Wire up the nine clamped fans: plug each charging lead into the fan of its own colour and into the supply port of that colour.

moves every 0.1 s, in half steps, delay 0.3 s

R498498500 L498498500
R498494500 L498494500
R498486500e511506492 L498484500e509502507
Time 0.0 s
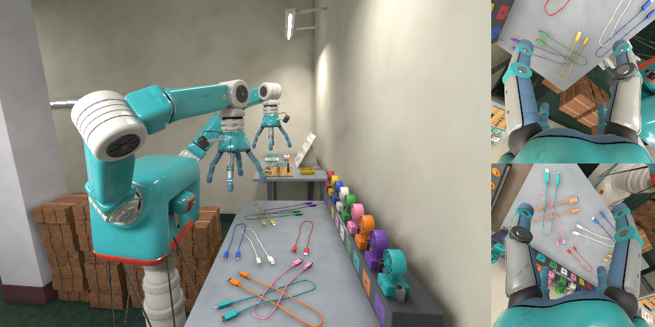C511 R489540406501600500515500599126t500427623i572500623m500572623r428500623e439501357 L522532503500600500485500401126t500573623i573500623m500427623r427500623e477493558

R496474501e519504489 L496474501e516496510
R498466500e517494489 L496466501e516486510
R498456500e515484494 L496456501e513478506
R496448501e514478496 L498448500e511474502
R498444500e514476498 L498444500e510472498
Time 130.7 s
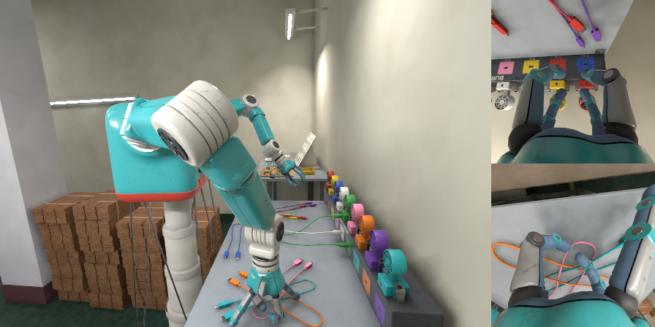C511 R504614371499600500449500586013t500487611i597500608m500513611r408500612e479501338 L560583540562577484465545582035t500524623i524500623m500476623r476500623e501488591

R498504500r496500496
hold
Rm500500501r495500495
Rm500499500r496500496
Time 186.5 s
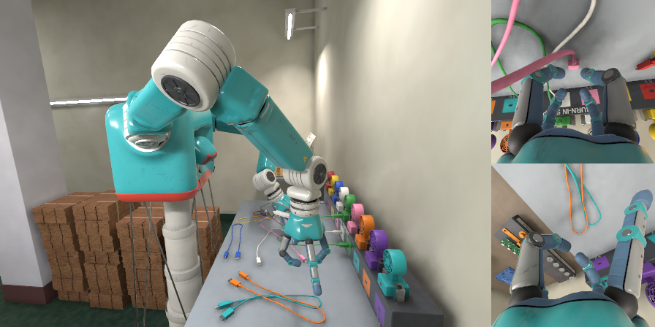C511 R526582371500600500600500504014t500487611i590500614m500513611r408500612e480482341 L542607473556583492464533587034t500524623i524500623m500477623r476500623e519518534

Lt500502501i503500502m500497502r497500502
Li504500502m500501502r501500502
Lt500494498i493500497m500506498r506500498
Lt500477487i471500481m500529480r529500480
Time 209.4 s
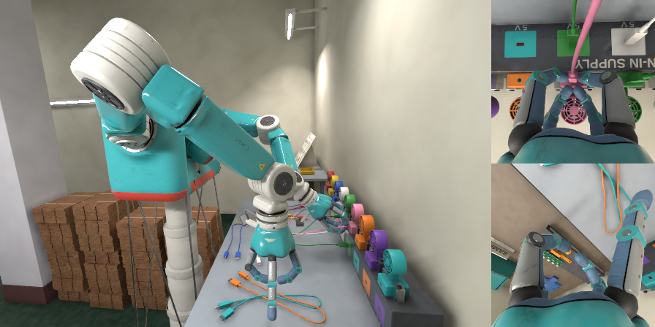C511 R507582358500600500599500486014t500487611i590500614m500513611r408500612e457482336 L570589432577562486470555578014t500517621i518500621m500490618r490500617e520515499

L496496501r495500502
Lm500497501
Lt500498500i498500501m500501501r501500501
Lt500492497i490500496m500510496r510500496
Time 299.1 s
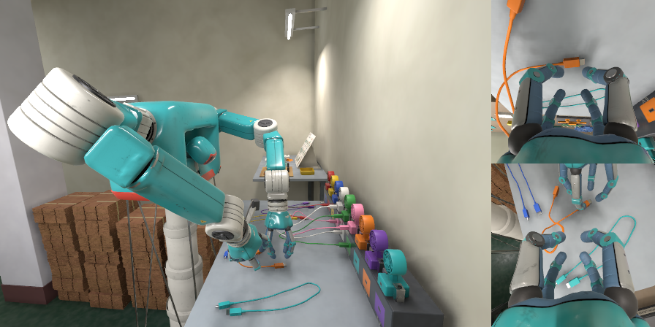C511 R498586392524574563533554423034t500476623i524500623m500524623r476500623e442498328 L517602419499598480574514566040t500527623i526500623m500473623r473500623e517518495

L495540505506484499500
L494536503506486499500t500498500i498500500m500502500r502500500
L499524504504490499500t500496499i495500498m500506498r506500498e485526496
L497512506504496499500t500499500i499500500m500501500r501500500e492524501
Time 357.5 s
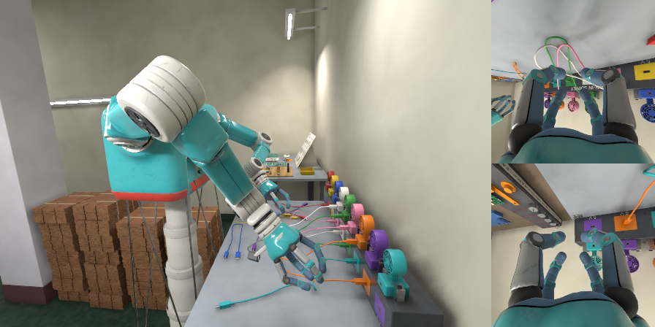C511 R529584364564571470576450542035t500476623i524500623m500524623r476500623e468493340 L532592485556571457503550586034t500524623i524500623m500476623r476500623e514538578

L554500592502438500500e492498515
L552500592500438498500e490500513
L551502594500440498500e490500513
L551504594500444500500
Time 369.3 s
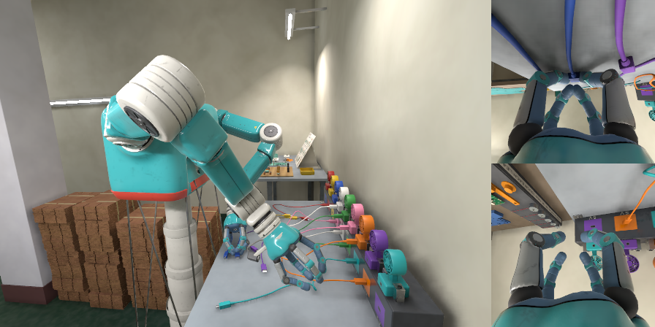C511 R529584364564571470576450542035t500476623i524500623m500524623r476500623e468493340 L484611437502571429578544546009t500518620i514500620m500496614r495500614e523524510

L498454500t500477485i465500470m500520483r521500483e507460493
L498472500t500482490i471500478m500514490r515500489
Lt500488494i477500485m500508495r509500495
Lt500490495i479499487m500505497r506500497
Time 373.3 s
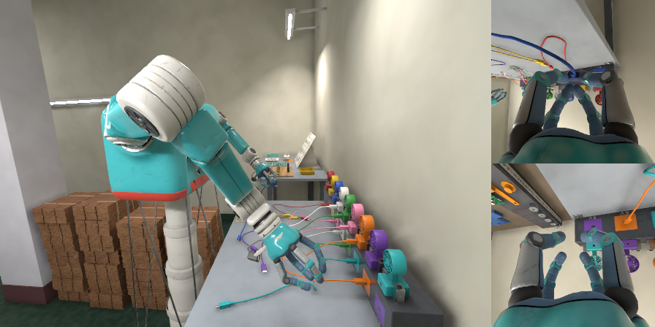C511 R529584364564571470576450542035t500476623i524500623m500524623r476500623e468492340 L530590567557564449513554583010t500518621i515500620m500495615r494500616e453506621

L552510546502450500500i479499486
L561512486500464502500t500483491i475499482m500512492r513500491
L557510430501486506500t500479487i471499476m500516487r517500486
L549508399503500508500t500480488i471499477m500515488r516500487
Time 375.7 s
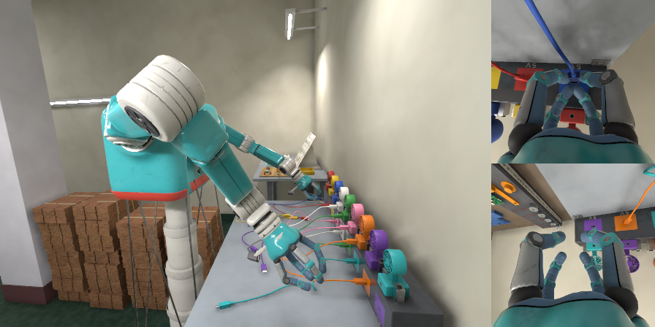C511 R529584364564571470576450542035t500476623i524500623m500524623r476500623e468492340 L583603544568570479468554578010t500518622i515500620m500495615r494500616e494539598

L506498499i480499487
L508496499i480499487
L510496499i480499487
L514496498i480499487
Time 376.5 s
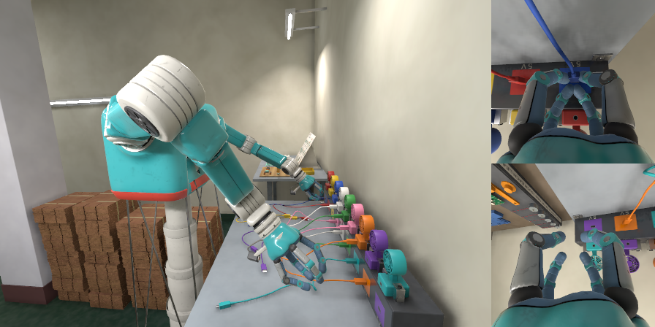C511 R529584364564571470576450542035t500476623i524500623m500524623r476500623e468492340 L586603543568571485467549581010t500518622i515500620m500495615r494500616e498540595

Lt500474483i466499469m500521482r522500481
Lt500472480i463499463m500524477r525500476
Lt500470476i461499457m500526472r528500471
Lt500470477r528500472
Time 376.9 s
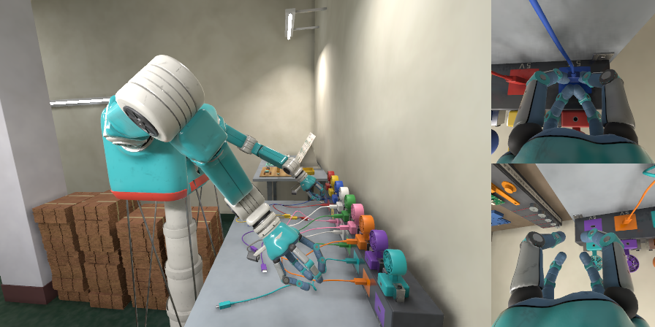C511 R529584364564571470576450542035t500476623i524500623m500524623r476500623e468492340 L587603542568572485467549581009t500518621i515500620m500495615r494500615e498540594

Li461499457m500525473
Li461499457
hold
hold
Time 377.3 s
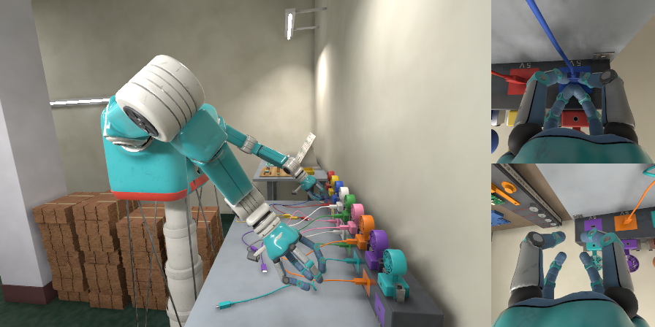C511 R529584364564571470576450542035t500476623i524500623m500524623r476500623e468492340 L587603542568572485467549581007t500517620i515500620m500497614r494500615e498540594

hold
L510496501501500490500
L512496500499500480500
L518494498496500472500
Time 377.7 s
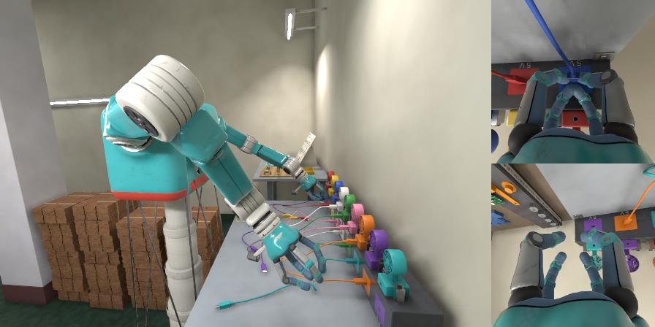C511 R529584364564571470576450542035t500476623i524500623m500524623r476500623e468492340 L587603542568571485467549581007t500517620i515500620m500497614r494500615e498540594

L522494497496500466500
L522494497496500468500
L520494497497500476500t500470475i461500460
L522494497498500486500
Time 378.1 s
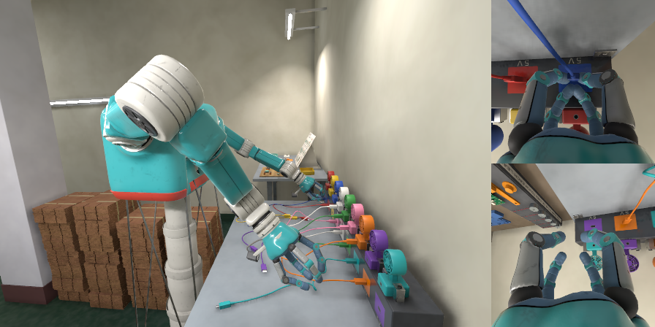C511 R528584364564571470575450542035t500476623i524500623m500524623r476500623e468492340 L588603542577561483474554580007t500517620i515500620m500497614r494500615e495545594

hold
L522494497501500494500
hold
hold
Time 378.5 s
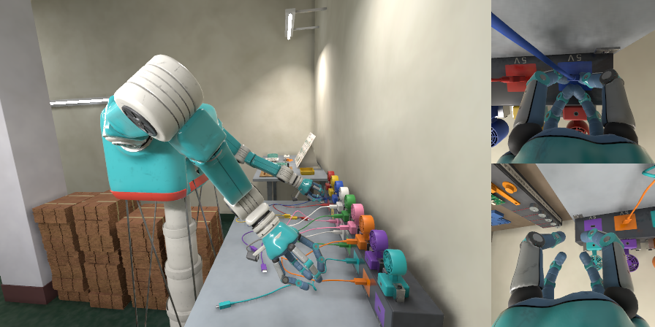C511 R528584364564571470575450542035t500476623i524500623m500524623r476500623e468492340 L588603542584551482481559579007t500517620i515500620m500497614r494500615e488553593

R492506531500514502500 L508494501500500498500t500476484i467500473m500521481r522500481
R482514563500530502500 L498496502500500500500t500491495i487500493m500508494r509500494
R472516582500542500500 L496496502t500501500i501500500m500499500r500500501
R465516589500550500500e581560578 L492494503i500500499r501500500
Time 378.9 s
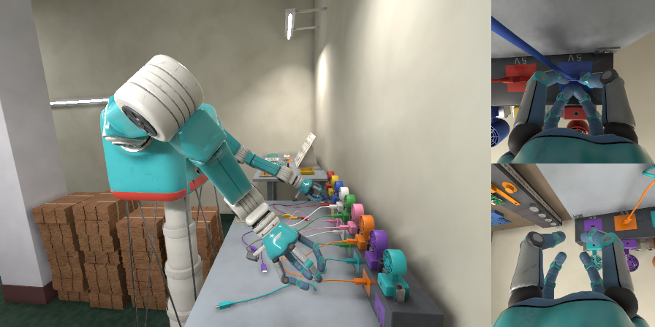C511 R528584364563571469576450541035t500476623i524500623m500524623r476500623e468492340 L588603542584551482482559579007t500517620i515500620m500497614r494500615e488553593

R462518596500556500500e578568591 L480482505t500501500i501500500m500499500r500500499
R464518599500560500500e567576598 L463470507t500501500i501500500m500499500r499500499
R462518600498562500500e556574604 L438456506501508504500t500507501i508500501m500489503r490500502
R462516598498560502500e549552613 L421452496501518510500t500508502i510500502m500483505r485500505
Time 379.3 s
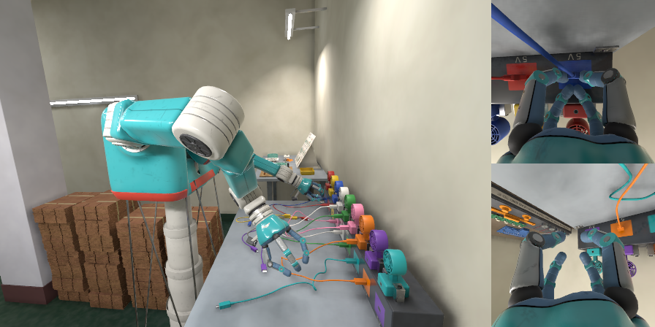C511 R522588382550571450586450514035t500476623i524500623m500524623r476500623e482502352 L587602543584551482481559579013t500520621i517500621m500494616r492500616e487552594

R464516595500556502500e543520617 L424468461502524514500t500507502i510500502m500482506r484500506
R465516589500550500500e532508611 L438490425504528516500t500504502m500486505r487500505
R470514577500538500500e523498598 L451502403504530516500t500503501i504500501m500491503r491500503
R476512562500526500500e514492581 L459506398506530517500t500497501i497500501m500501502r502500502
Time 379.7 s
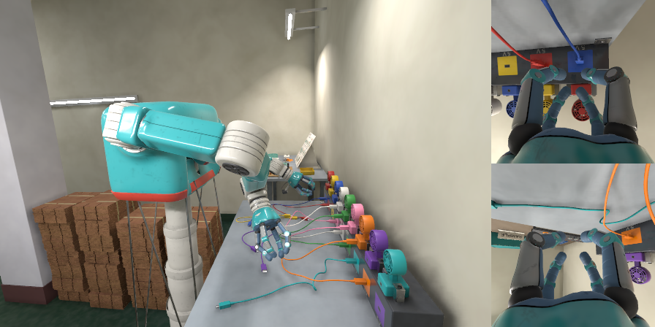C511 R513593406519571432582451471035t500476623i524500623m500524623r476500623e497517381 L571593540578556474487557581033t500527622i525500622m500480620r480500620e482542605

R485504536500514500500e506496546 L461508398506528515500t500495500r504500500
R493500511e502498514 L465508404506524513500i495500500r505500500
L469506415505520509500t500498499i498500499m500502499
L475504435503514508500t500489496i484500493m500516493r516500493
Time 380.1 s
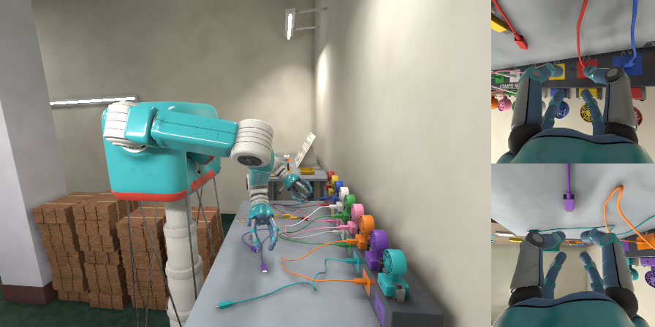C511 R508596419504571429574450455035t500476623i524500623m500524623r476500623e501516398 L561595518564566461498552585038t500526623i526500623m500475623r475500623e492540600

L485502466t500497500i497500500m500502500r501500500
Lt500491496i486500494m500514494r514500493
Lt500503501i504500502m500496502r496500502
Lt500503501i505500502m500495502r495500502
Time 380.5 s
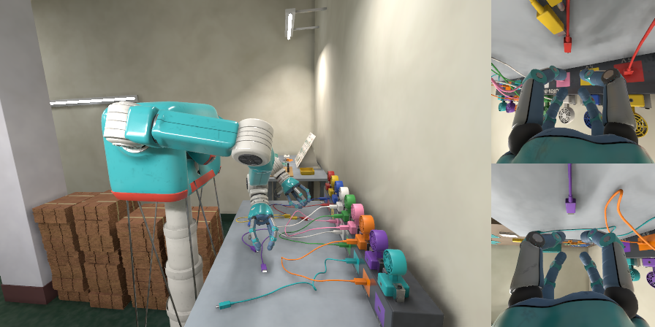C511 R508596419504571430574450454035t500476623i524500623m500524623r476500623e501516398 L556597504556571456505550586023t500519621i518500621m500483621r483500621e497543594

L500502500t500505503r491500504
L503526496500504500500m500495502
L505550489500508500500
L503556492500508500500
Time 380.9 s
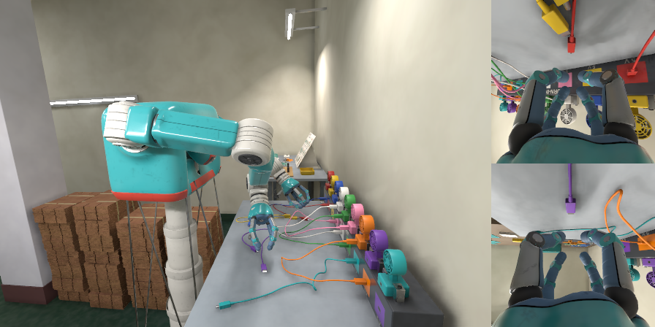C511 R508596419504571430574450455035t500476623i524500623m500524623r476500623e501516398 L556597504556571456504550586026t500521622i520500622m500481622r481500622e498544593

L501546496500506500500t500498500i498500500m500501500r502500500
L500528500t500492497i489500496m500511496r511500496
L498514500t500498500i498500500m500502500r502500500
Lt500491496i487500494m500513494r513500494
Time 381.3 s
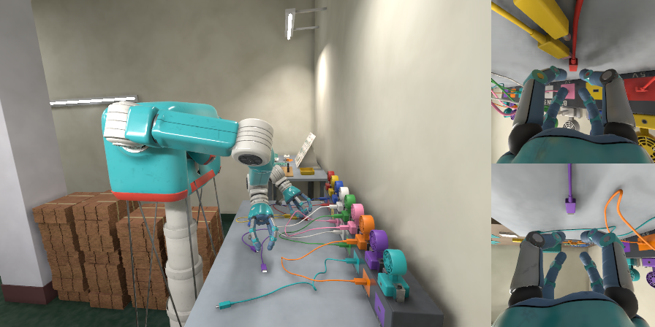C511 R508596419504571430574450454035t500476623i524500623m500524623r476500623e501516398 L557607502553571454508550586029t500521623i521500623m500479623r479500623e498548590

L498500502t500503501i503500502m500496502r496500502
Li504500502m500500502r500500502
Lt500496499i494500498m500504499r504500499
Lt500480489i472500481m500527481r527500481
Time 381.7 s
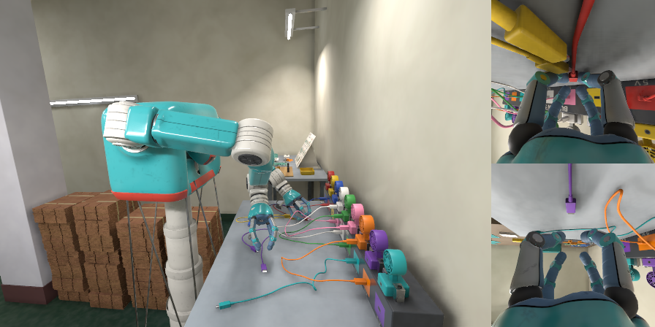C511 R508596419504571430574450455035t500476623i524500623m500524623r476500623e501516398 L557611502553571453509550586015t500516621i515500621m500487620r487500620e497550589

Lt500469476i459500460m500539460r539500460
L500494500t500472478i463500464m500531469r531500469
L498484500t500473478i461500461m500528472r530500471
L498472500i460500460m500528472
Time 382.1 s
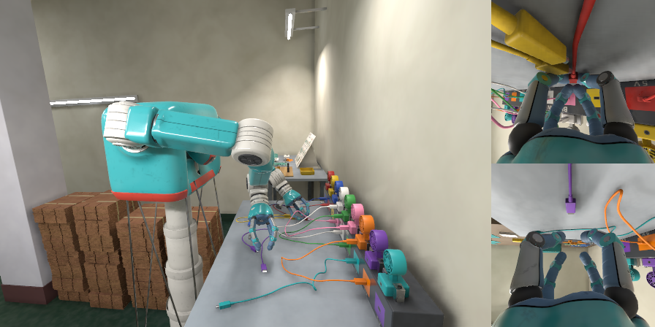C511 R508596419504571430574450455035t500476623i524500623m500524623r476500623e501516398 L557611502553571453509550586005t500513621i514500621m500495617r494500617e497550589

L500460500t500473478i460500459m500529471r530500470
L500452498t500472477i459500457m500530469r531500468
L500466500t500472476i459500456m500530468r531500467
L498486500t500471476i459500455m500530467r532500466
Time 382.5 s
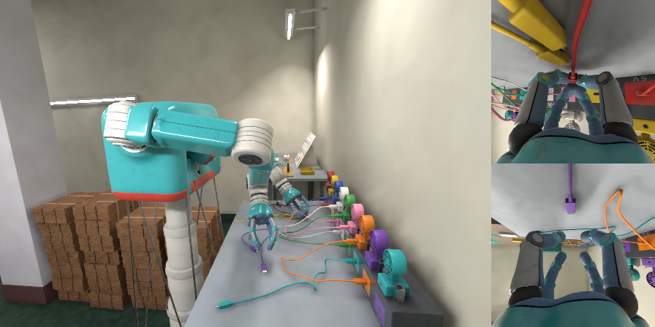C511 R508596419504571430574450455035t500476623i524500623m500524623r476500623e501516398 L557606502553571453509550586003t500512620i514500621m500496616r495500616e498547590

Lt500471475i458500454m500531466r532500465
Li458500453m500531465r533500464
hold
hold
L502472518500492500500
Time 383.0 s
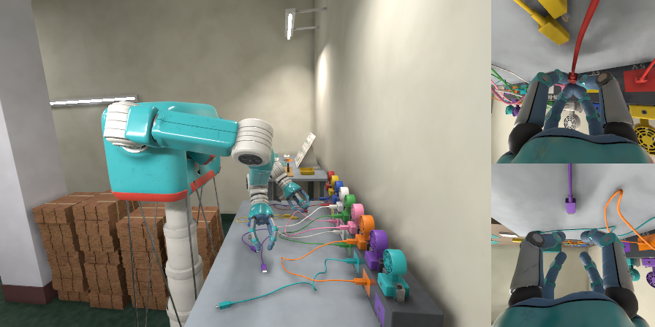C511 R508596419504571430574450455035t500476623i524500623m500524623r476500623e501516398 L557602502553571453509550586002t500512620i514500621m500497616r495500616e499545591

L505448540500484500500
L509446571500476498500
L513456599500468498500
L517462613500464498500e462452551
L519466613500464498500
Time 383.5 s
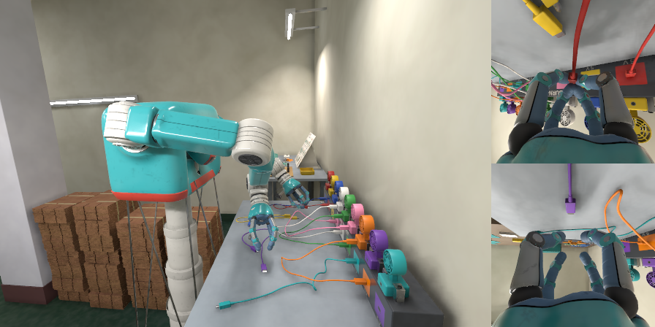C511 R508596419504571430574450455035t500476623i524500623m500524623r476500623e501516398 L558595508557571457502550586002t500512620i514500621m500497616r495500616e496540597

L528468609500462498500i458499452
L539476598500464498500
L565490564500468498500
L582506524500474500500
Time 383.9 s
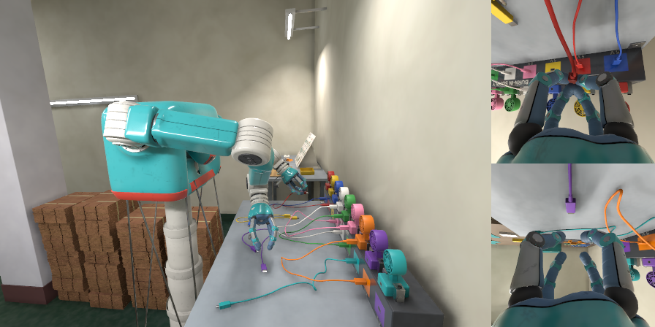C511 R508596419504571430574450454035t500476623i524500623m500524623r476500623e501516398 L562588530566570472483550585002t500512620i514500621m500497616r495500616e490532605

L576510498500484500500
L556506493t501471476i458499451
L528498496t501471476i458499451
Lt501471476i458499451
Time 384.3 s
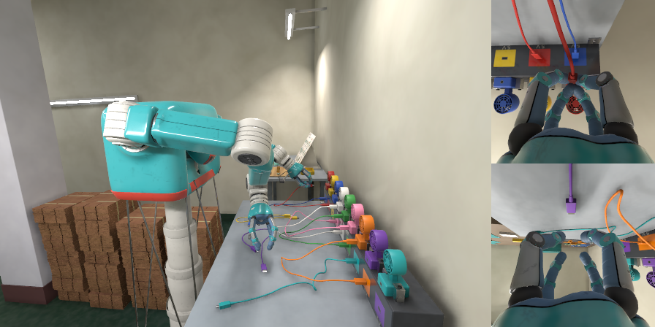C511 R508596419504571430574450455035t500476623i524500623m500524623r476500623e501516398 L577587544571570489462551577002t500512620i514500621m500497616r495500616e493533602

Lt501471476i458499451
L498498500t501471476i458499451
Lt501471476i458499451
L500498500t501471476i458498451
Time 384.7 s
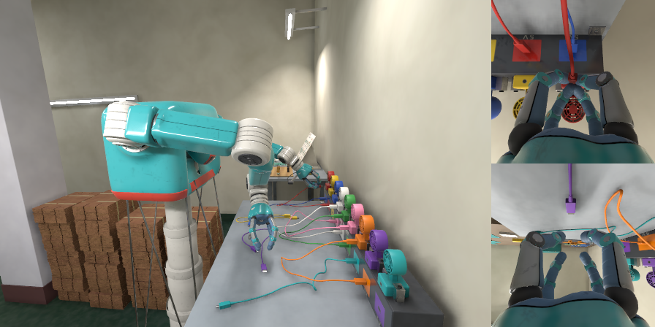C511 R508596419504571430574450455035t500476623i524500623m500524623r476500623e501516398 L583588543571569490462551577002t500512620i514500621m500497616r495500616e496534600

L506500499t501471476i458498450
L514500500t501471476i458498450
L518500500t501471476i458498450
L516498498t501471476i458498450
L516498496t501472477i458498450
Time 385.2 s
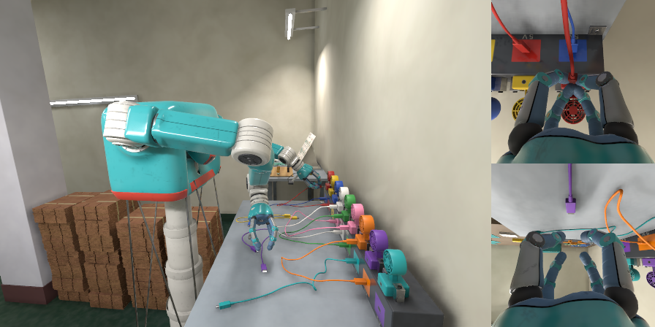C511 R508596419504571430574450455035t500476623i524500623m500524623r476500623e501516398 L584588543571569490462551577002t500512620i514500621m500497616r495500616e496535600

L518496496t501472477i458498450
L516496498t501472477i458498450
Lt501472477i458498450
Lt501471477i458498450
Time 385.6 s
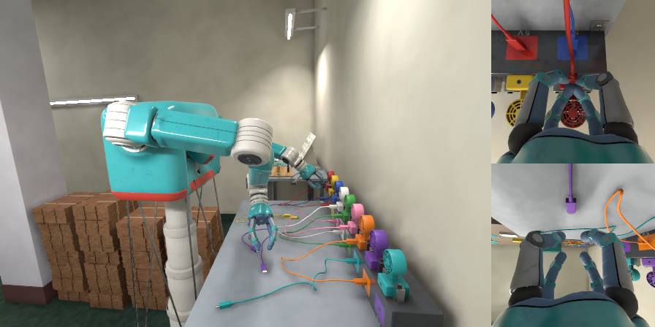C511 R507596419504571430574450455035t500476623i524500623m500524623r476500623e501516398 L587588543571570490461551577002t500512620i514500621m500497616r495500616e499535597

Lt501472477i458498450
L510496501t501472477i458498450
L512496500499500494500t501472477i458498449
L516496500499500492500t501472477i458498449
L518496500499500490500t501472477i458498449
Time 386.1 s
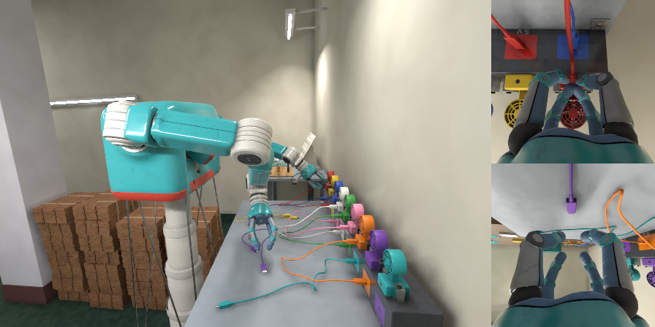C511 R507596419504571430574450455035t500476623i524500623m500524623r476500623e501516398 L588588543571570490461551577002t500512620i514500621m500497616r495500616e499535597

L518496500498500488500t501472477i458498449
L520496497499500490500t501472477i458498449
L522496497499500492500t500470473i458500454
L522496497499500492500
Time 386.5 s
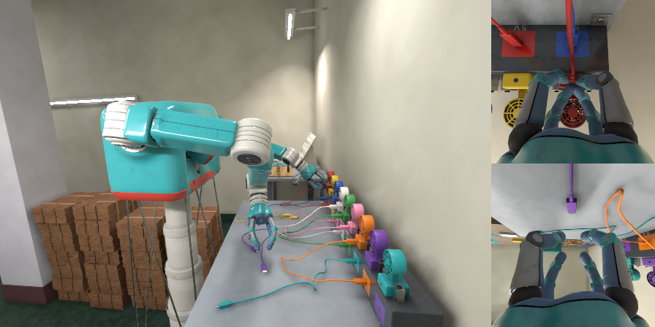C511 R507596419504571430574450455035t500476623i524500623m500524623r476500623e501516398 L589588543574566489464553577002t500512620i514500621m500497616r495500616e498536597

hold
L522496497
hold
L520496497t500476482i464500468m500526475r527500475
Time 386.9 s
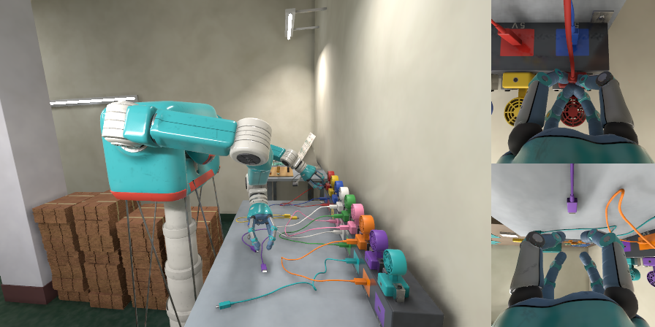C511 R507596419505571430574450455035t500476623i524500623m500524623r476500623e501516398 L589588543576564489466554577002t500512620i514500621m500497616r495500616e497538597

L508496501500500498500t500491495i485500492m500510493r511500493
L498496502t500501500i501500500m500499500r500500501
L496496502t500502500i502500500m500498500r499500500
L494494503t500500499i499500500m500501499r501500499
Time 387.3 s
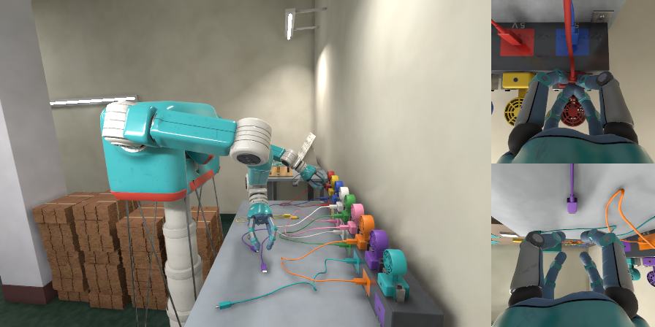C511 R507596419504571430574450455035t500476623i524500623m500524623r476500623e501516398 L589588543576564489466554577002t500512620i514500621m500497616r494500617e497538597

L480484505t500501500i500500499m500501499r501500499
L465470507500500502500t500507501i505500500m500492501r493500501
L443458509t500512502i507500500m500486504r488500503
L424458506500500502500t500509503i508500501m500485505r486500504e469460538
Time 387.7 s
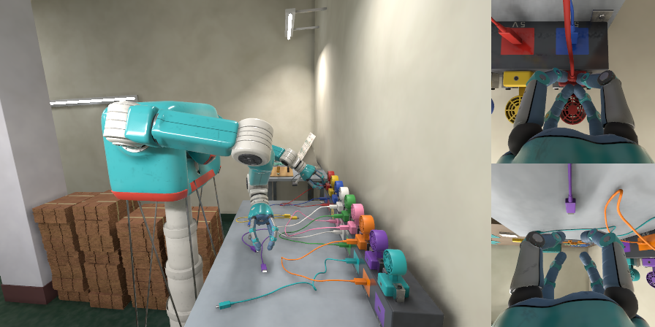C511 R508596419504571430574450455035t500476623i524500623m500524623r476500623e501516398 L587587543576563489466555577007t500514620i518500623m500494617r492500618e495537599

L413478483501500504500t500505502i505500501m500488504r489500504
L414504459501500506500m500492502r492500502
L420526442t500501500m500495501
L425536435501500504500t500496500i497500500m500501501r501500500
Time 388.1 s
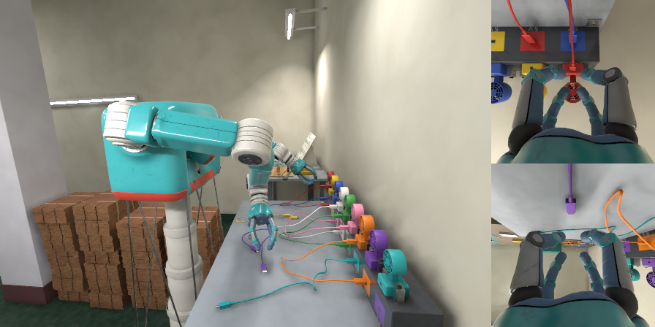C511 R508596419504571430574450455035t500476623i524500623m500524623r476500623e501516398 L575580544576565489465554577030t500524622i524500623m500481621r481500621e491531605

L427540431501500506500t500495498i493500498m500506498r507500498
L427540431501500506500t500482492i475500488m500525488r525500488
L429538433501500506500t500496498i494500498m500506498r505500498
L433536438t500486493i480500489m500520489r519500489
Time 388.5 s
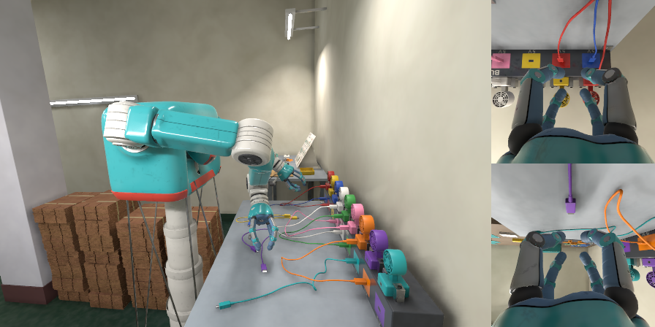C511 R508596419504571430574450455035t500476623i524500623m500524623r476500623e501516398 L557586532573567489463552577034t500524623i524500623m500477623r476500623e487539603

L445530449500500502500t500508505i512500506m500488506r488500506e493548461
L456524459500500502500m500488506
L477512477
L491502493t500505502r493500503
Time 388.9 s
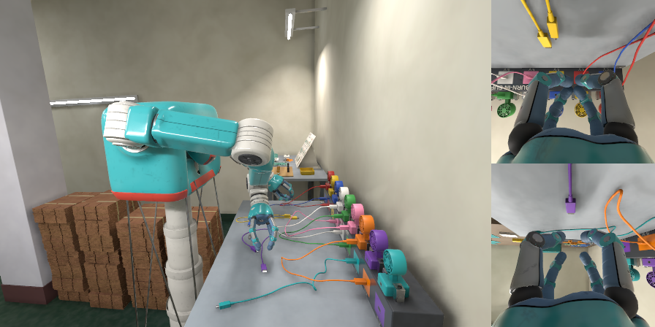C511 R508596419504571430574450455035t500476623i524500623m500524623r476500623e501516398 L541595517571570490461551577005t500511618i508500617m500492617r492500616e485556592

hold
hold
L504526499500506500500
L510552499500512500500
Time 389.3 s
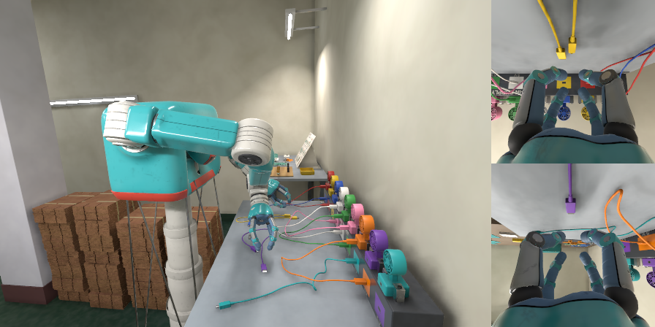C511 R508596419504571430574450454035t500476623i524500623m500524623r476500623e501516398 L538597513570570490461550577028t500521623i521500623m500480623r479500623e485558590

L508556501
L502544502500504500500t500498500i498500500m500502500r502500500
L498528500t500492497i491500496m500510496r509500496
L500514500t500498500i498500500m500502500r502500500
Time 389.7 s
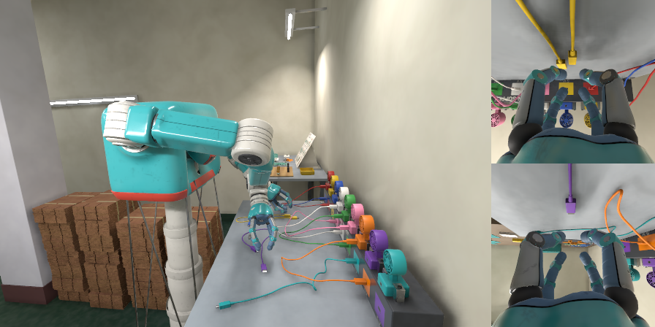C511 R508596419504571430574450455035t500476623i524500623m500524623r476500623e501516398 L540606513570570486465550579029t500522623i521500623m500479623r479500623e483559590

Lt500492497i490500496m500511496r511500496
Lt500502501i503500502m500496502r497500502
Lt500503501i503500502
Lt500502501i503500502m500497502r497500502
